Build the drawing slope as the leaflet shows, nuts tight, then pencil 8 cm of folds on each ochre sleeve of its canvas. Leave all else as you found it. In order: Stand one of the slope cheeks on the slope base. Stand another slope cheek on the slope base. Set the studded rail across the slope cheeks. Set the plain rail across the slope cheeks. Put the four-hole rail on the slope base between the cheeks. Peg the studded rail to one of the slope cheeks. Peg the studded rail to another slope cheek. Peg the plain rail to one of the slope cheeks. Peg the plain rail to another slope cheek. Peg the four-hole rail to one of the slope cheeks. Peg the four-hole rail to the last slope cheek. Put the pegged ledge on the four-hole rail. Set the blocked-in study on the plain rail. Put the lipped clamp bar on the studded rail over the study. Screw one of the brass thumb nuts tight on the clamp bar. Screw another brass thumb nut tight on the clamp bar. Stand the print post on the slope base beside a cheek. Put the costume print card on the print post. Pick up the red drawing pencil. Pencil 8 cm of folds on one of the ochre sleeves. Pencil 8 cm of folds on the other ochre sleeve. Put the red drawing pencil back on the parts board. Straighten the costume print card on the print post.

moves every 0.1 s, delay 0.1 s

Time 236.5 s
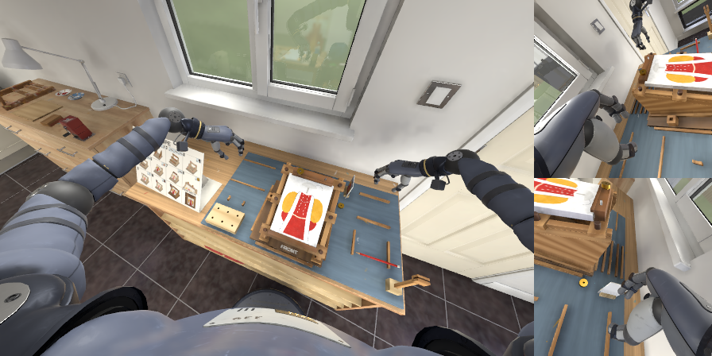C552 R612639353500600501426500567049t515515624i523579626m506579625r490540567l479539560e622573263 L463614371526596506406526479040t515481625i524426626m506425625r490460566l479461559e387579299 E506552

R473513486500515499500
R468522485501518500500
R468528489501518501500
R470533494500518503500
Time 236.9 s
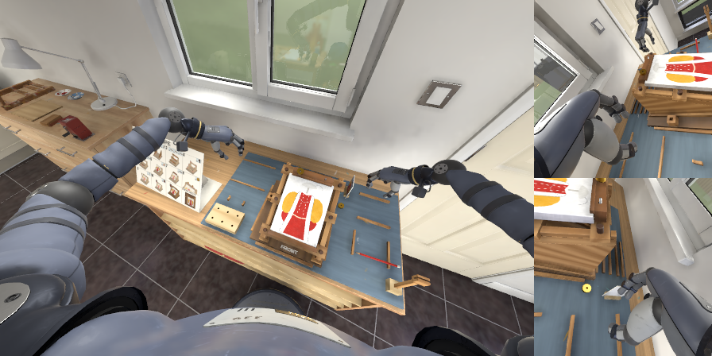C552 R603644349502600501439501579049t515515624i523579626m506579625r490540567l479539560e625573256 L463614371526596506406526479040t515481625i524426626m506425625r490460566l479461559e387579299 E506552

R474536499500518504500
R478536502500517505500
R481534504499517506500
R483529509498517506500
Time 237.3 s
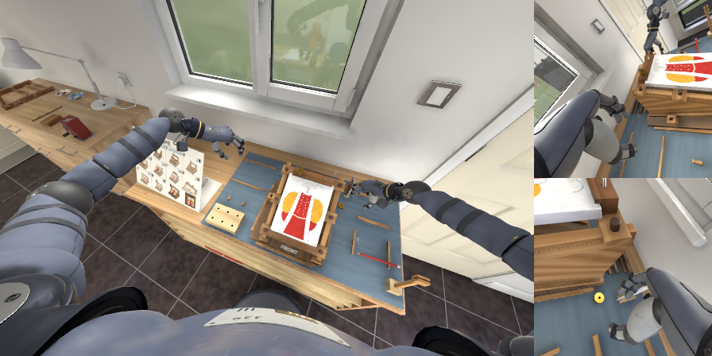C552 R591661348495600501465498594049t515515624i523579626m506579625r490540567l479539560e622581256 L463614371526596506406526479040t515481625i524426626m506425625r490460566l479461559e387579299 E506552

R485526514498517506500
R490523516497517507500
R494520516497516507500
R498512509499510503500
